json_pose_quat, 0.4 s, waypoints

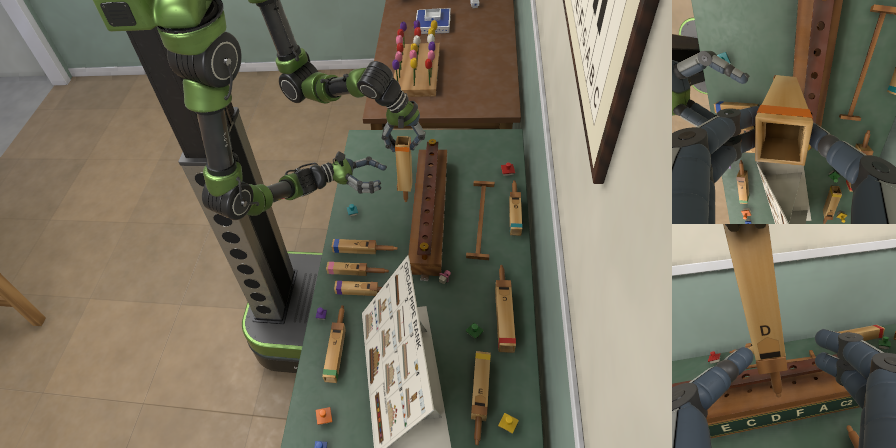R 386 -9 236, 99 -13 -5, -13 -99 -2, 55, tips 0 -37 145, 12 36 146, -12 36 146. L 467 3 353, -4 1 -100, 100 -5 -4, 34, tips 0 25 144, 12 -26 146, -12 -26 146. Base. Camera 634 -1222 1481, -21 62 -76, 98 16 -14
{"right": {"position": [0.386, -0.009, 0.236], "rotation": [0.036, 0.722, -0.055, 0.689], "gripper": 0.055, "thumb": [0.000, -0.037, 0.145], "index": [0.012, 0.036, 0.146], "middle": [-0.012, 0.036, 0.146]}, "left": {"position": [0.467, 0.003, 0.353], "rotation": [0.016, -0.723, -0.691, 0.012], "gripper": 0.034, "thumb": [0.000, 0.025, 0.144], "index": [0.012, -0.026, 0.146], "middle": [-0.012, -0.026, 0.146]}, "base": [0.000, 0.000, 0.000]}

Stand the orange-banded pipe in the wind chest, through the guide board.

{"right": {"thumb": [0.000, -0.036, 0.145]}, "left": {"position": [0.482, 0.019, 0.370], "rotation": [0.008, -0.708, -0.706, 0.008], "gripper": 0.019, "thumb": [0.000, 0.000, 0.134], "index": [0.012, -0.003, 0.138], "middle": [-0.012, -0.003, 0.138]}}
